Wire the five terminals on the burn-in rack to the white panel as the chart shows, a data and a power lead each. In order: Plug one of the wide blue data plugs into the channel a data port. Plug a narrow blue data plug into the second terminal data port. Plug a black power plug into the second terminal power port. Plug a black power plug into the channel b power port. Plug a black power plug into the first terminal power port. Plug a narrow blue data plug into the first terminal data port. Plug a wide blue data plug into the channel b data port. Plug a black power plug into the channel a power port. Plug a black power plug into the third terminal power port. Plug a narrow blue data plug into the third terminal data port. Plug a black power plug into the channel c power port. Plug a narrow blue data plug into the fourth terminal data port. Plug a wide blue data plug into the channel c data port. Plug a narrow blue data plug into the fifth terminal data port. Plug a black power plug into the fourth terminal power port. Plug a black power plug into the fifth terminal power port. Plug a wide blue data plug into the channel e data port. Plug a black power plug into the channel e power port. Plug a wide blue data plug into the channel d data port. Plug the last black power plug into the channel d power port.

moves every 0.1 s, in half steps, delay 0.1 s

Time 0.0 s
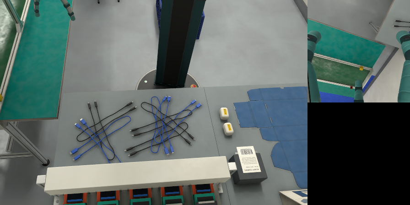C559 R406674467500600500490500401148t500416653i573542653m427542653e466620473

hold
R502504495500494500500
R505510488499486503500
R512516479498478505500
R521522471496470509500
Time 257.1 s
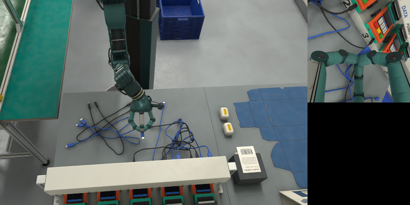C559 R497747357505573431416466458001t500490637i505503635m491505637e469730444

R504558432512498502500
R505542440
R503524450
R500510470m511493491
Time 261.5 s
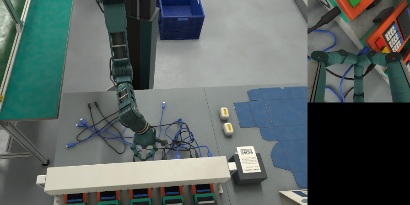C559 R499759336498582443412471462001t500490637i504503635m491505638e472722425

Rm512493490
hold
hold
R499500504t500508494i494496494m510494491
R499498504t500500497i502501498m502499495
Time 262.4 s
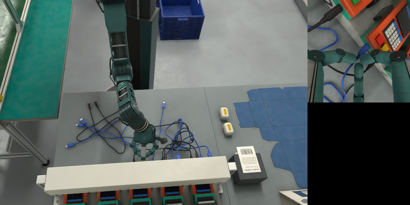C559 R498756338498582443412471462019t500481636i515508635m485509635e472723426

R498478516
R499492506
hold
hold
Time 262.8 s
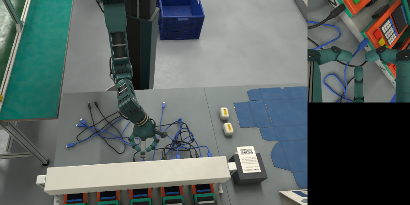C559 R498752341498582443412471462027t500478637i519511637m481511637e472724427

R497490532t500498500i502501500m498501500
R495478564t500492500i507504500m494504500
R492474578t500488503i511507504m489506504
R493478576500502500500t500487508i514508510m486508510
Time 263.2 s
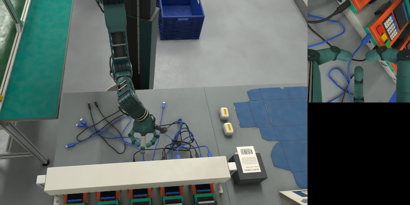C559 R497749349498582443412471462036t500473637i522513637m477513637e471727435

R495494564502512502500t500490509
R494512552505524505500
R495522546505530507500
R496522544505530507500
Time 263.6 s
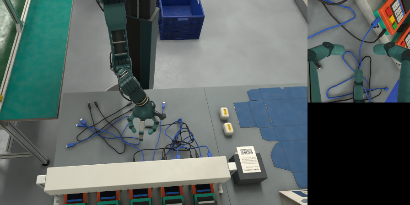C559 R496749363490583446409470472063t500461646i535520647m465520646e470730445

R495520546505530507500
R493520545505530507500
R493522545503530507500
R495522546505530507500t500499500
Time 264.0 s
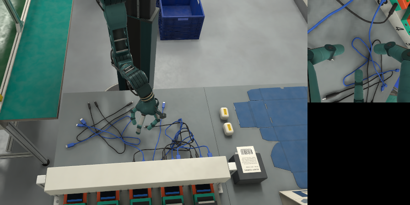C559 R494754373474584453406466491063t500461646i535520647m465520647e470731453

R495522546505530505500
R495522546505528505500
R494522544503528507500
R494522542503528507500
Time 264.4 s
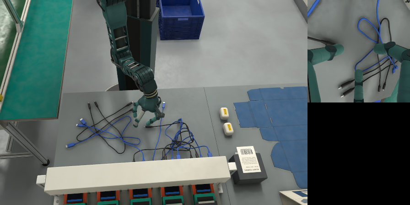C559 R493758382462584462408463508064t500460646i535520647m465520647e469732457

R496528526504518503500
R499532508
R500522486
R501508468
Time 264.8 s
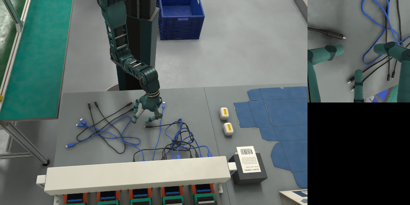C559 R492765387455584469411460520064t500460646i535520647m465520647e468732460

R502500460
R504500460
R504500460
R501500464
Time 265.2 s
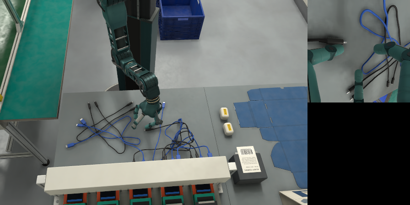C559 R493765379456584469411460520064t500460646i535520647m465520647e471731453

R499500478
hold
hold
hold
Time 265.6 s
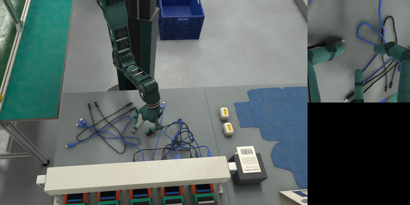C559 R493765375456584469410460520064t500460646i535520647m465520647e472731451

hold
hold
R504478501
R510460503498502500500
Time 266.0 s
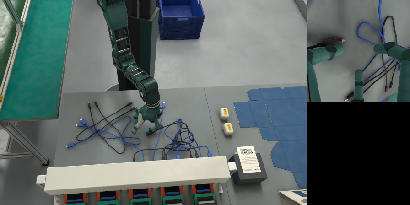C559 R493765375456584469410460520064t500460646i535520647m465520647e472731451

R527462508492512497500
R543476512491524495500
R547488513491530493500
R543498512491532493500
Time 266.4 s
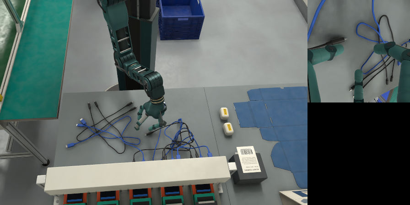C559 R499758377454584470412464532064t500460646i535520647m465520647e476730449

R539504512493532493500
R539506510493530493500
R541506508493528493500
R544508504493524495500
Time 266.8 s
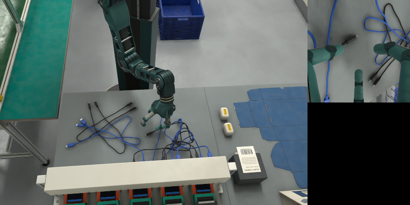C559 R508759380452585476421471553064t500460646i535520647m465520647e480729447

R537512493496516497500
R527512482498508498500
R513508484
hold
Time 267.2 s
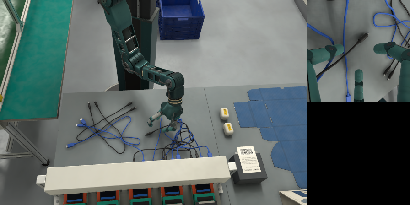C559 R515761378452585479426473562064t500460646i535520647m465520647e485728444

hold
hold
hold
hold
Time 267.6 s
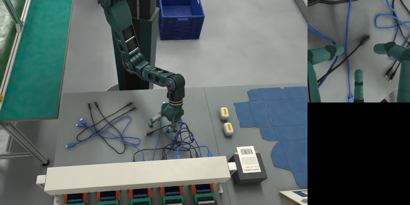C559 R515761377452585479426474562064t500460646i535520647m465520647e485728444

R500494500t500501499i498499497m503499497
R498490500t500506494i493496490m507496490
R494492497500498500500t500512490i490494490m511494490
R487498494i490494494m510494494
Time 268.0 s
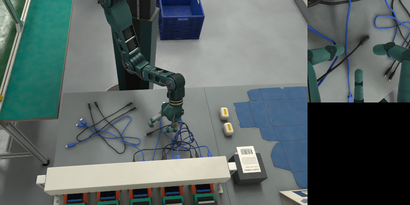C559 R515760377452585478426474562053t500464643i530517641m470517641e485728444

R483500491500498500500i491495498m509495498
R483498489500498500500t500503499i495497499m505497499
R485498490500496500500t500502500i495497500m505497500
R483500491t500503500i496497500m504497500
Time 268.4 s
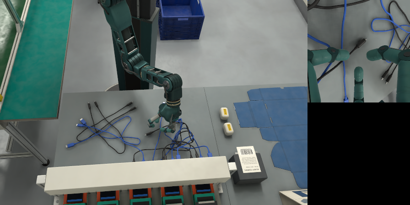C559 R512759376452585478425474561034t500473636i521512637m479512637e483728444

R483500491500498502500t500504500
R485498492500498502500t500505500
R485498490500498500500t500502500i499499499m501499499
R485504492500498500500t500504498i495497497m505497497
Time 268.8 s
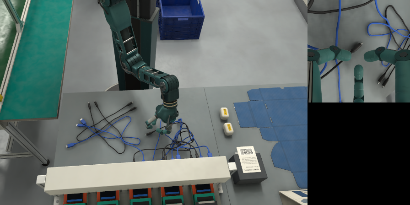C559 R508759373452585477424473559024t500478637i517510637m483510637e481728444

R489522494500498500500t500503500i499500500m501500500
R496542499t500502499i497498499m503498499
R500550500t500501501i502501501m498501501
R500544500m498501501
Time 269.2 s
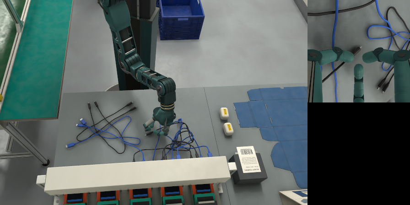C559 R506765373452585477423473558018t500481636i514508636m486508635e480729446

R500530500
R500518500
hold
R498508502
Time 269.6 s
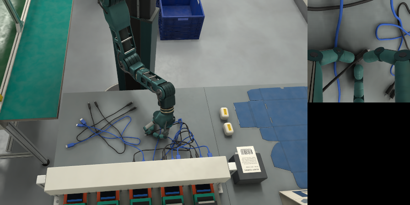C559 R506770372453585476423474558020t500482636i516509636m484509636e479729446

hold
hold
Rt500498501
Rt500499501
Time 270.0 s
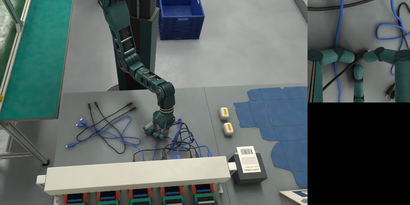C559 R506770372453585476423474558020t500482636i516509636m484509636e479729446

Rt500504501i496498500m504498500
hold
Rt500504500i496498500m504498500
R495508503t500505500i496498500m504498500
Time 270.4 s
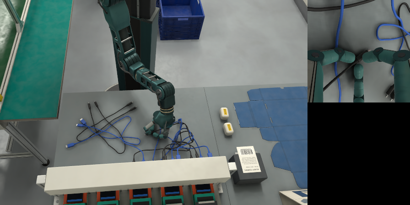C559 R507770372454585476423475558014t500484637i513508636m487508636e479729446

Ri496498500m504498500
Rt500499500i496498500m504498500
Ri496498500m504498500
Rt500504498i497499498m503498498
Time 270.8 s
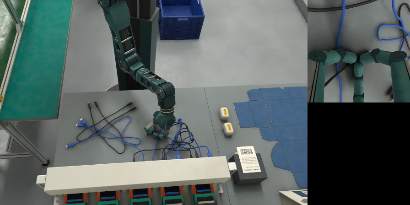C559 R507770372453585475423475558008t500486637i509505636m490506637e479729446

Rt500506498i496498497m504498496
hold
Rt500505497m505497496
Rt500505497i497498499
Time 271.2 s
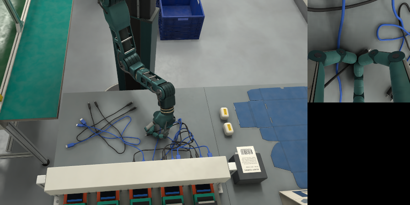C559 R507770372453585475423475558004t500487637i507504634m491505636e479729446

Rt500506496i497498498m506497496
Ri497498498m506496496
Rt500507496i496498498m507496495
R495502503
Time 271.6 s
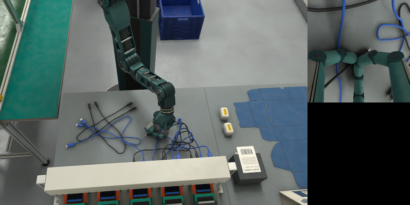C559 R507770372453585475423475558003t500487637i506503633m491505636e479729446

R495496503t500508495i495497497m508495494
R500490512t500509494i494497496m509495493
R511482524t500509494i494496496m510494493
R521478537t500507496i497498498m508496495
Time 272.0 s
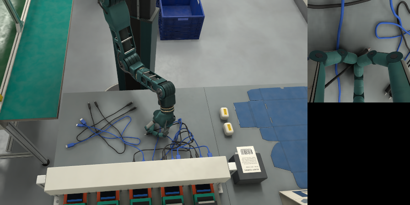C559 R507768375453585476423473558002t500488637i505503633m491505636e479729447

R527480549
R531480553
R531478551i496498498
R525482538
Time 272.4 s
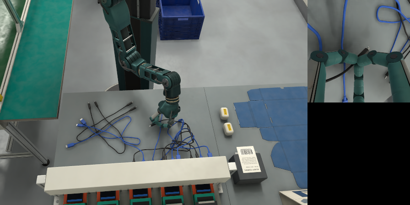C559 R514764385453585476423474558002t500489637i505503634m491505636e480730451

R511492518
Rt500506496i496498497m509495494
hold
hold
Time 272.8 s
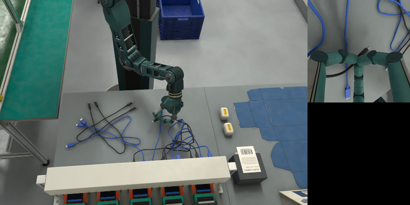C559 R515763387453585476423473558001t500489637i505503634m491505637e480730451

R500494500
R500482500e500482500
R500466500e500464500
R500456500e500456500
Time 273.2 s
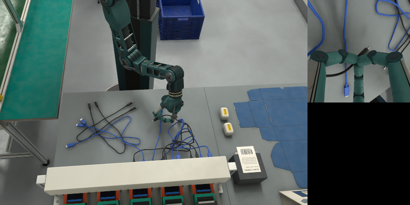C559 R515759387453585476423473558001t500489637i505503634m491505637e481726451

R500456500e500458500
R500466500e500462502
R500482500e498478502
hold
